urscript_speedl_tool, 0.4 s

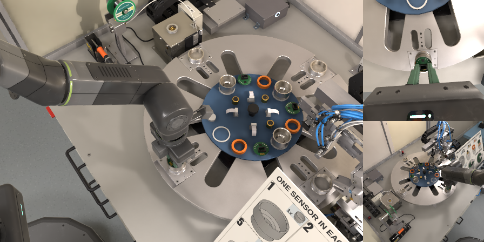R -42 826 383, 0 100 0, 58 0 -81, 19. Base. Camera 877, -2 86 51, 100 3 0

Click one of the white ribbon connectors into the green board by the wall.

speedl(in_tool([0.006, -0.001, -0.012, 0.00, 0.00, 0.00]), a=5)
rq_move(185)
set_base([0.000, 0.000, 0.000])
